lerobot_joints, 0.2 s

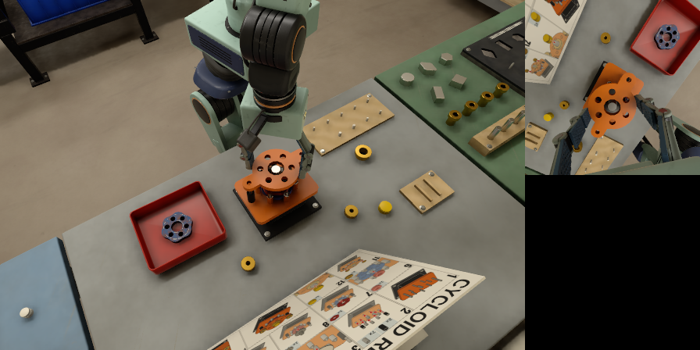R joints -7 28 -55 125 34 43 -11, 320 -249 142, 1 0 -100, -87 -50 -1, 94. Torso joints 422. Base. Camera 566 -515 682, -39 36 -85, 73 69 -4
{"j1.pos": -6.6, "j2.pos": 27.5, "j3.pos": -55.2, "j4.pos": 125.4, "j5.pos": 34.3, "j6.pos": 42.8, "j7.pos": -11.5, "grip.pos": 68, "t1.pos": 422.5, "forward.pos": 0.0, "left.pos": 0.0, "turn_left.pos": 0.0}

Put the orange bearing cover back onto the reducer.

{"j1.pos": -6.1, "j2.pos": 27.9, "j3.pos": -54.6, "j4.pos": 125.6, "j5.pos": 34.9, "j6.pos": 42.3, "j7.pos": -11.9, "grip.pos": 61, "t1.pos": 422.5, "forward.pos": 0.0, "left.pos": 0.0, "turn_left.pos": 0.0}
